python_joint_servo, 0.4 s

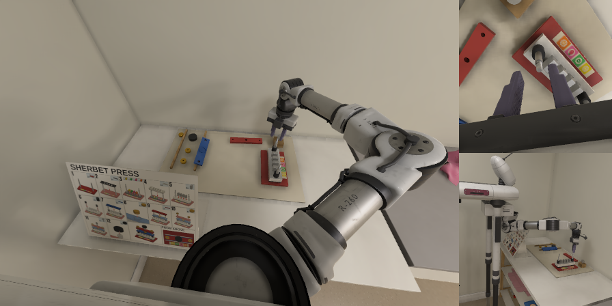R joints 57 103 -100 87 -77 80 59, 797 -142 957, 2 -1 -100, -51 -86 0, 33. Torso joints 675. Base. Head 7 50. Camera 246 9 1462, 64 8 -77, 12 -99 0
arm.servo_j([0.990, 1.795, -1.747, 1.515, -1.350, 1.403, 1.023])
arm.gripper.move(0.033)
torso.move(0.675)
base.move(0.000, 0.000, 0.000)
head.move(0.122, 0.871)

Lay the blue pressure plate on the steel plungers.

arm.servo_j([0.940, 1.815, -1.678, 1.684, -1.416, 1.345, 0.727])
arm.gripper.move(0.054)
